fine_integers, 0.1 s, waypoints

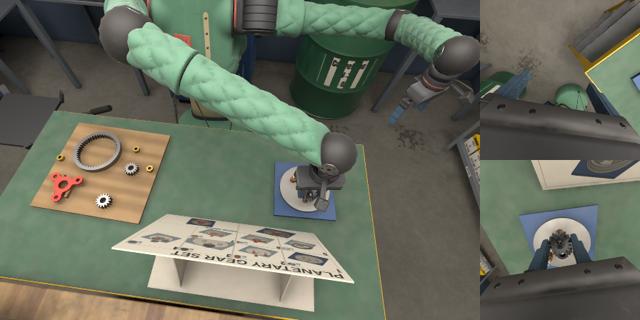R 750 395 77, -1 0 -100, 5 -100 0, 41. L 494 705 129, 0 0 -100, 50 -87 0, 110. Camera 1044 203 746, -50 -1 -86, -4 100 2
74951,39463,7665,-31390,-799,89,4078,49380,70455,12944,-30339,-8142,53,11000

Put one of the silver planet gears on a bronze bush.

74946,39470,5065,-31456,-798,-62,3101,49408,70435,12969,-30323,-8023,33,11000
